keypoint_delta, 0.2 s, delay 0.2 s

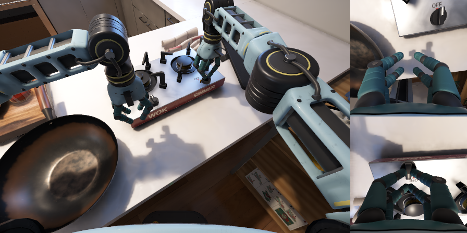R 118 425 508, -3 100 -3, -87 -4 -49, 5, tips 19 -11 130, 19 10 130, -19 4 131, -19 -5 130. L -116 378 274, 0 100 1, 94 0 35, 19, tips 19 18 131, 19 -18 131, -19 -18 131, -19 17 131. Base. Head 0 55. Camera 524, 0 82 57, 100 0 0

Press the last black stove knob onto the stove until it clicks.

R500503501496500497504500502t499527484i499457461m500459461r500541462 L500501501496499498505499501t500500500i500500500m500500500r500500500 B500500500
